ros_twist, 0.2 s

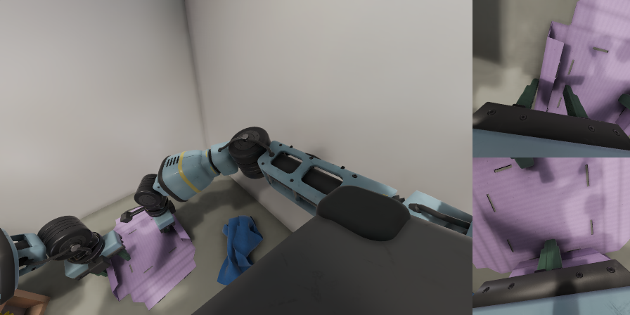R 516 22 14, 0 9 -100, 99 16 1, 0. L 485 179 16, 1 -3 -100, 16 -99 4, 50. Base. Camera 150 -47 583, 64 -41 -65, -55 -84 0

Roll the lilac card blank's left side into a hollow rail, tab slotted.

right_twist: {linear: {x: 0.000, y: 0.000, z: 0.000}, angular: {x: 0.00, y: 0.00, z: 0.00}}
right_gripper: {position: 0.000}
left_twist: {linear: {x: 0.002, y: -0.014, z: -0.015}, angular: {x: 0.05, y: -0.01, z: 0.00}}
left_gripper: {position: 0.050}
cmd_vel: {linear: {x: 0.000, y: 0.000}, angular: {z: 0.00}}
